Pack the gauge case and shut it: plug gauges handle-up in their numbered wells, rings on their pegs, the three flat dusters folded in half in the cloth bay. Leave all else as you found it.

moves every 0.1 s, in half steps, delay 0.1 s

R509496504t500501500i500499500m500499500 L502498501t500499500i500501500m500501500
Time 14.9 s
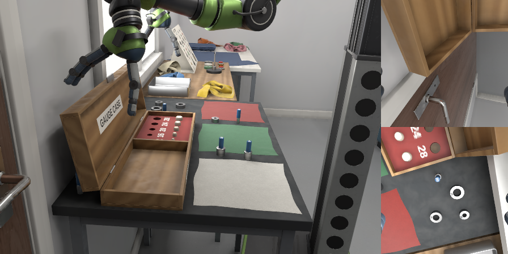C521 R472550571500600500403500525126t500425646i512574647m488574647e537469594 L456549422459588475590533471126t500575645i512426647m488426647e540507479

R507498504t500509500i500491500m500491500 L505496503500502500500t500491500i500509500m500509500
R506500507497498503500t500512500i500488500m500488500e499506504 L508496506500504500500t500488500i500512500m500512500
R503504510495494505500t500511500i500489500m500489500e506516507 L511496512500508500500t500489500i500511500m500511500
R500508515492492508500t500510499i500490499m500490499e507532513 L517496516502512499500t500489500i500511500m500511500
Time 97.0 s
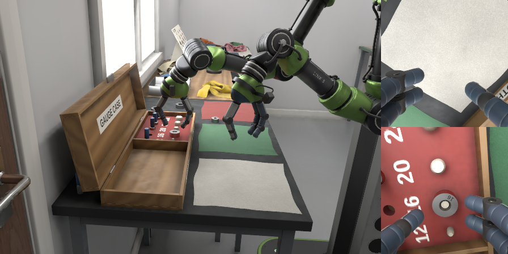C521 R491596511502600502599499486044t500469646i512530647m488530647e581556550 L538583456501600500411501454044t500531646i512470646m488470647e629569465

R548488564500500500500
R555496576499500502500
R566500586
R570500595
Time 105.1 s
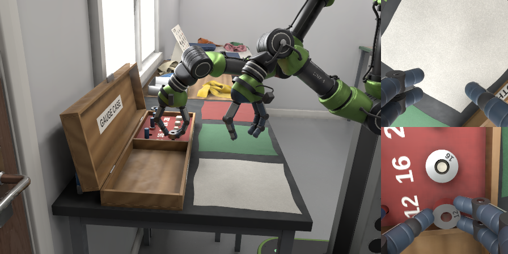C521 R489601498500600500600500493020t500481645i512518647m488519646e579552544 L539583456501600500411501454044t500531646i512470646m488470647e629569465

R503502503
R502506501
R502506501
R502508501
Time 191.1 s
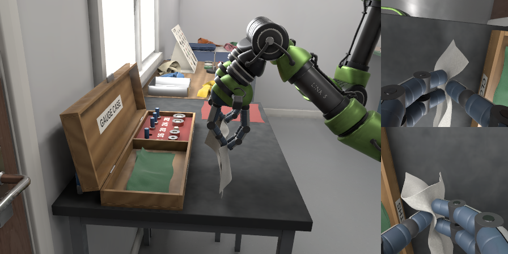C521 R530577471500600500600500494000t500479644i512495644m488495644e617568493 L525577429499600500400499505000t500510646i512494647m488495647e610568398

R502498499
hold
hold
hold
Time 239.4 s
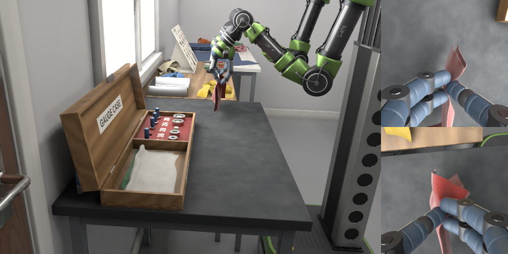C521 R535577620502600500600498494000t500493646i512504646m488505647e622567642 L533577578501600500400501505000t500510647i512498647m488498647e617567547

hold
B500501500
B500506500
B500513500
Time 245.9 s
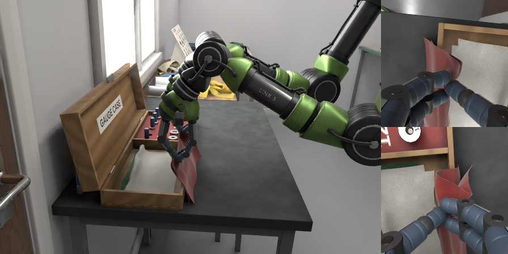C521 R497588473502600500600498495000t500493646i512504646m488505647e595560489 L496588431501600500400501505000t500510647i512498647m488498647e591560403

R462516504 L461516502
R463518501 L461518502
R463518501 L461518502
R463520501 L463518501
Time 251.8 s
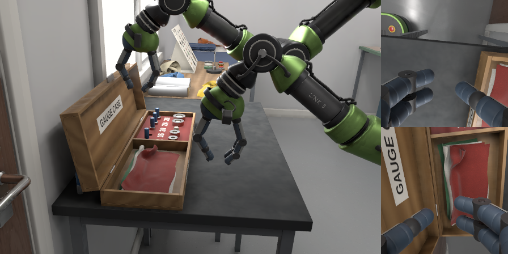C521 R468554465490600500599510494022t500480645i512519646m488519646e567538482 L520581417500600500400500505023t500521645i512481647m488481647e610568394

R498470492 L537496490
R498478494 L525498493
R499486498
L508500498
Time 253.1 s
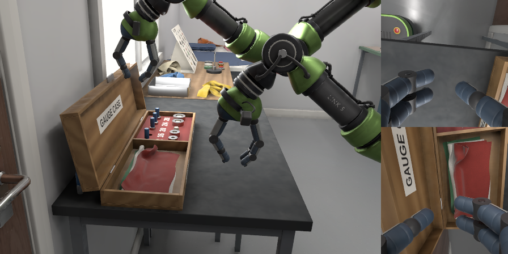C521 R467548463488599501599512494022t500480645i512519646m488519646e565536481 L528580415500600500400500505023t500521645i512481647m488481647e616569393

R502498501
hold
hold
B500496500
B500484500
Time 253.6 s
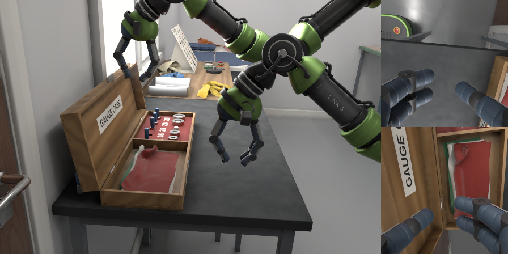C521 R467548464488599501599512494022t500480645i512519646m488519646e565536481 L528580415500600500400500505023t500521645i512481647m488481647e616569393

B501467501
R503500512498500501500 B501455501
B501450500
R503500512 B501453500
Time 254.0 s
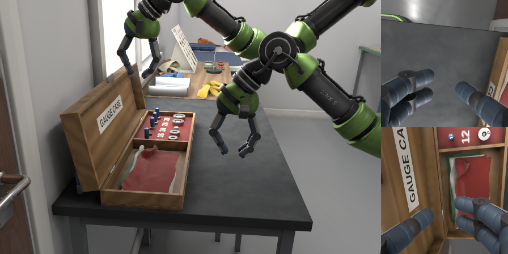C521 R467548477488599501599512495022t500480645i512519646m488519646e565536492 L528581429500600500400500505023t500521645i512481647m488481647e617569404

B501464500
B500482501
hold
hold
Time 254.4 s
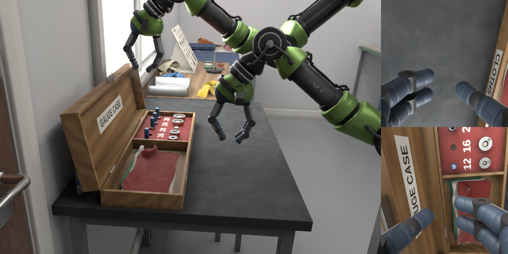C521 R468548492488599500599512495022t500480645i512519646m488519646e566536507 L528580444500600499400500505023t500521645i512481647m488481647e617569419

hold
hold
hold
hold
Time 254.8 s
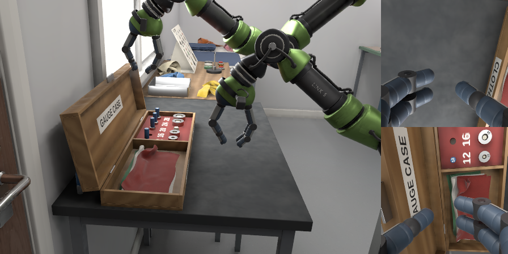C521 R468548488488599501599512495022t500480645i512519646m488519646e566536506 L528581440500600500400500505023t500521645i512481647m488481647e617569419

hold
hold
hold
hold
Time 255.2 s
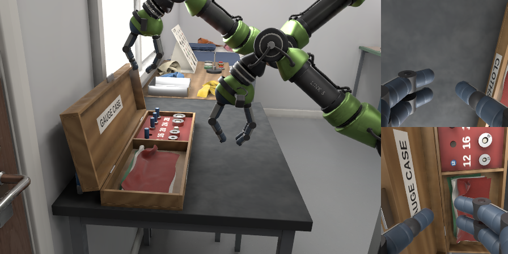C521 R468548490488599501599512495022t500480645i512519646m488519646e566536507 L528580441500600500400500505023t500521645i512481647m488481647e617569419

hold
hold
R504504501
R508512498
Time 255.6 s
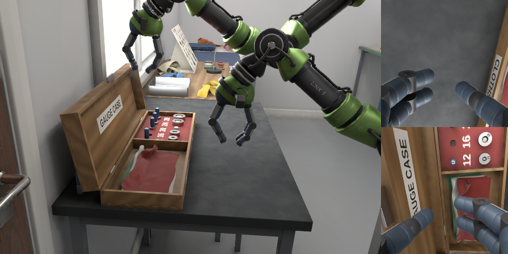C521 R468548490488599501599512495022t500480645i512519646m488519646e566536507 L528580441500600500400500505023t500521645i512481647m488481647e617569419

R513522493
R518532491
R522542488
R527554487
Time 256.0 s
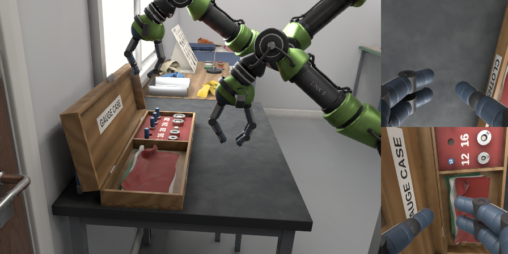C521 R469552488488599501599512495022t500480645i512519646m488519646e568538507 L528580441500600500400500505023t500521645i512481647m488481647e617569419

R531564484
R536576480
R538582480
R542588479
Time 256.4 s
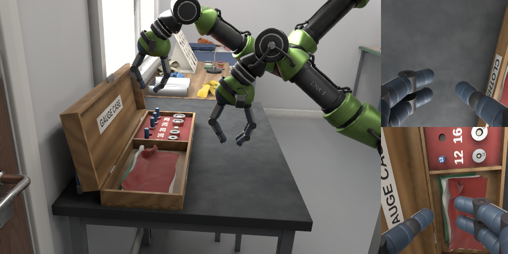C521 R474563486488599501599512495022t500480645i512519646m488519646e573544507 L528580441500600500400500505023t500521645i512481647m488481647e617569419

R542590479
R543590476
R541586477
R538582480
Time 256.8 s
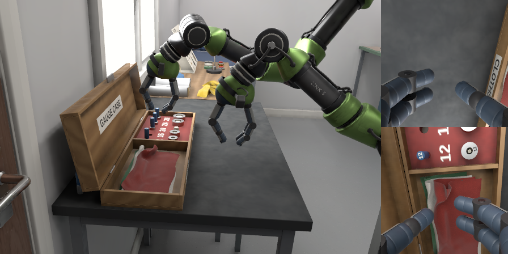C521 R481577482488599501599512495022t500480645i512519646m488519646e582551507 L528580441500600500400500505023t500521645i512481647m488481647e617569419

R533572483
R529564486
R524554488
R518546491
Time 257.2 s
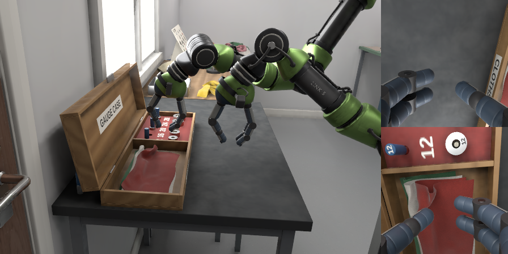C521 R486589479488599501599512495022t500480645i512519646m488519646e588555507 L528580441500600500400500505023t500521645i512481647m488481647e617569419

R511542495
R506540498
R504542499
R504542499
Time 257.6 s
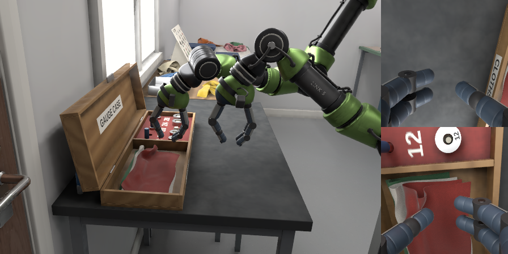C521 R487596478488599501599512495022t500480645i512519646m488519646e591557507 L528580441500600500400500505023t500521645i512481647m488481647e617569419

R504542501
R502540501
R501538502
R498532501
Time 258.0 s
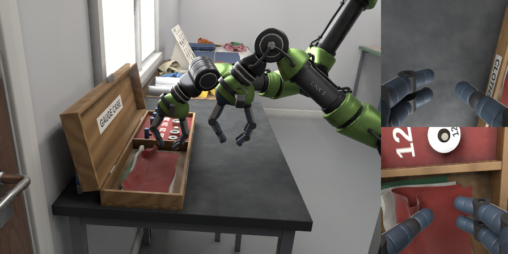C521 R487603478488599501599512495022t500480645i512519646m488519646e592557508 L528580441500600500400500505023t500521645i512481647m488481647e617569419

R492524502
R486514502
R482508503
R480502501
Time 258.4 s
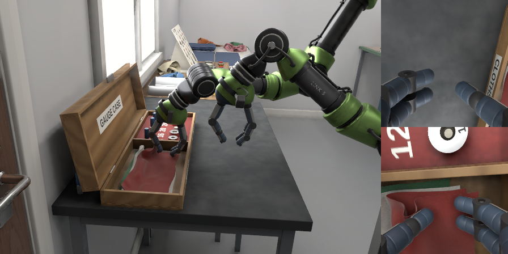C521 R486607478488599501599512495022t500480645i512519646m488519646e591557508 L528580441500600500400500505023t500521645i512481647m488481647e617569419

R478500502
R478498502
R478498502t500504499i500498500m500498500
R478498504t500506498i500495499m500496499
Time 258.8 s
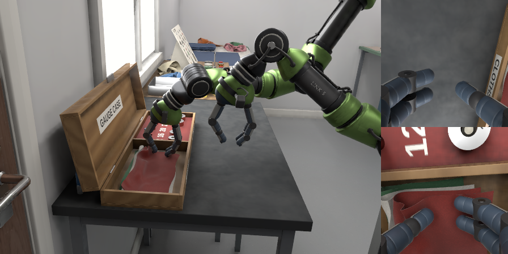C521 R482608478488599501599512495022t500480645i512519646m488519646e588555507 L528580441500600500400500505023t500521645i512481647m488481647e617569419

R478496504t500506498
R480498503t500497501i500502500m500501500
R480496503
R480496501i500504501m500503501
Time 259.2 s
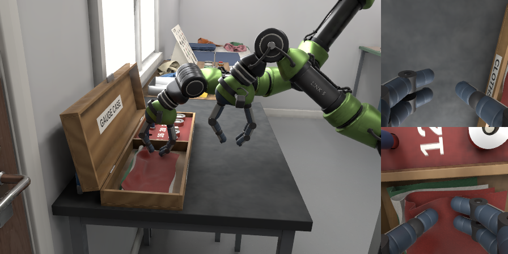C521 R478608479488599501599512495017t500483644i512516646m488517646e584552506 L528580441500600500400500505023t500521645i512481647m488481647e617569419

R480494501
R482494501
R482492503
R484488502
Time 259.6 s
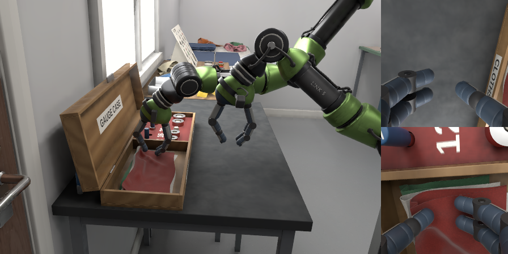C521 R474607479488599501599512495022t500480645i512519647m488519646e581550506 L528580441500600500400500505023t500521645i512481647m488481647e617569419

R488482503
R492474502
R497468503
R497464503
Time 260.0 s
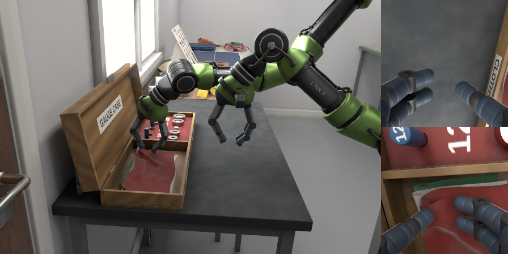C521 R472605479488599501599512495022t500480645i512519647m488519646e579548505 L528580441500600500400500505023t500521645i512481647m488481647e617569419

R499462502
R499464502
R499468502
R499474502
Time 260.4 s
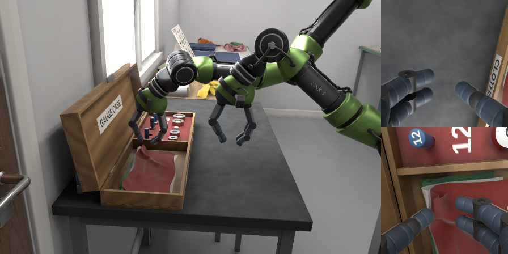C521 R472598480488599501599512495022t500480645i512519647m488519646e578548505 L528580441500600500400500505023t500521645i512481647m488481647e617569419

R499480502
hold
hold
R502498499
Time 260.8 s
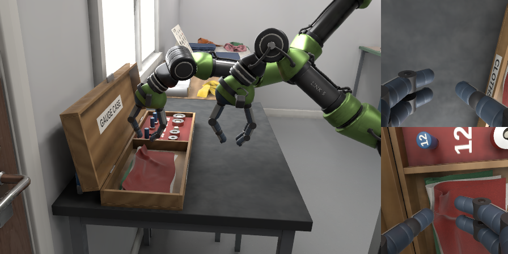C521 R471596480488599501599512495022t500480645i512519647m488519646e578547505 L528580441500600500400500505023t500521645i512481647m488481647e617569419

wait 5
R502498499
hold
hold
R501490502t500501500i500499500m500499500
R501482504t500505499i500496499m500497499
R500470506t500501500i500499500m500499500
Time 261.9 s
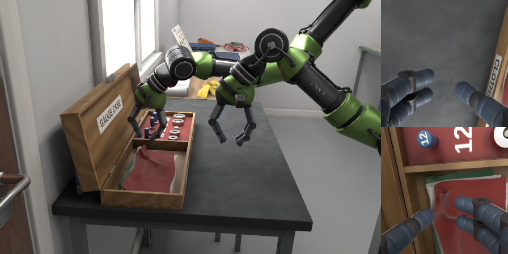C521 R471596479488599501599512495021t500480645i512519646m488519646e578547505 L528580441500600500400500505023t500521645i512481647m488481647e617569419

R500460506t500504499i500497499m500497499
R498448509t500501500i500500501m500500501
R498438509t500504499i500497500m500498500
R497424511t500499501i500500501m500500501
